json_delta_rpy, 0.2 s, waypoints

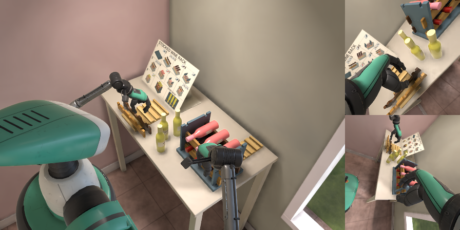R 399 -147 334, 0 0 -100, 42 91 0, 27, tips 15 26 125, 24 68 126, 6 67 125, -10 40 66, -22 39 59. L 441 378 163, -6 5 -100, -96 28 7, 32, tips 15 -24 124, 23 -70 125, 7 -70 125, -10 -40 66, -21 -39 59. Base. Camera 10 -509 1093, 41 58 -70, 82 -57 1

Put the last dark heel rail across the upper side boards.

{"right": {"position": {"x": 0.2, "y": 0.0, "z": 0.0}, "thumb": {"thumb_x": 0.1, "thumb_y": -0.4, "thumb_z": 0.0}, "index": {"index_x": 0.0, "index_y": 0.1, "index_z": 0.0}, "middle": {"middle_x": 0.0, "middle_y": 0.4, "middle_z": 0.0}, "ring": {"ring_x": 0.0, "ring_y": 0.0, "ring_z": -0.2}, "little": {"little_x": 0.2, "little_y": -0.3, "little_z": -0.2}}, "left": {"position": {"x": 11.0, "y": 51.1, "z": -37.1}, "rotation": {"roll": 2.0, "pitch": -2.0, "yaw": 9.7}, "thumb": {"thumb_x": 0.1, "thumb_y": 0.3, "thumb_z": 0.0}, "index": {"index_x": 0.0, "index_y": -0.1, "index_z": 0.0}, "middle": {"middle_x": 0.3, "middle_y": -0.4, "middle_z": 0.3}, "ring": {"ring_x": -0.1, "ring_y": 0.0, "ring_z": -0.7}, "little": {"little_x": 0.0, "little_y": 0.0, "little_z": -0.5}}}
